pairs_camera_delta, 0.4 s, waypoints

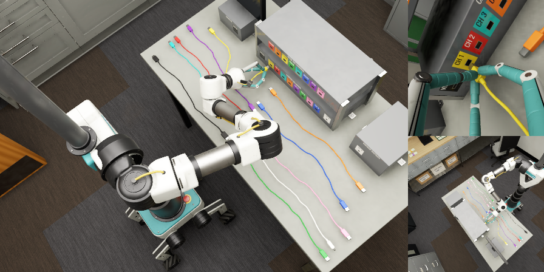R 240 -270 1562, 74 -31 59, -31 63 71, 5, tips 0 -3 197, 11 4 198, -11 4 199. Base. Camera 1428, -15 -36 -92

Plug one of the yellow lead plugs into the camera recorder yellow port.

position x=+8 y=-6 z=+1 rotation rx=+0.0 ry=+0.2 rz=-2.5 grip=+15 thumb thumb_x=+0 thumb_y=+14 thumb_z=-6 index index_x=-27 index_y=-13 index_z=-12 middle middle_x=+27 middle_y=-14 middle_z=-13 | base forward=+0 left=+0 turn_left=+0.0
